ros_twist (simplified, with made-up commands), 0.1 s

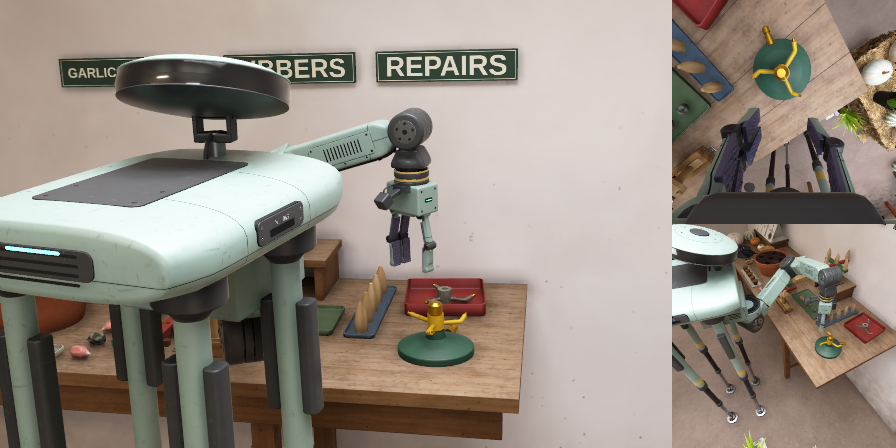R 558 -155 206, 1 0 -100, -43 -91 0, 60. Base. Camera -980 -735 720, 87 42 -26, 42 -91 -4

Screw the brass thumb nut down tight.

twist: {linear: {x: -0.019, y: 0.003, z: 0.010}, angular: {x: 0.00, y: 0.00, z: 0.00}}
gripper: {position: 0.060}
cmd_vel: {linear: {x: 0.000, y: 0.000}, angular: {z: 0.00}}
